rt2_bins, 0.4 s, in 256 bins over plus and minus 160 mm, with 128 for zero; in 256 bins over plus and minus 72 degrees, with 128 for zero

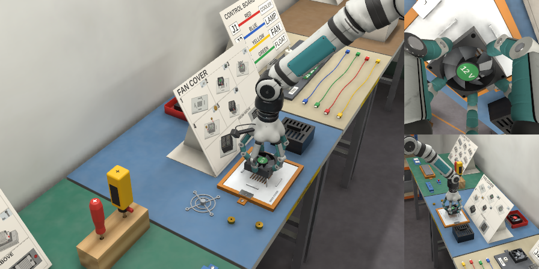R 525 323 73, 0 1 -100, 36 -93 -1, 79, tips 0 -52 146, 42 -15 146, 25 37 146, -25 37 146, -44 -16 146. Base. Camera -206 1064 922, 66 -46 -59, -58 -81 -1

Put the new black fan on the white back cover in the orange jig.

0 128 128 124 128 128 128 152 128 128 128 128 128 128 128 128 128 128 128 128 128 128 128 128 128 128
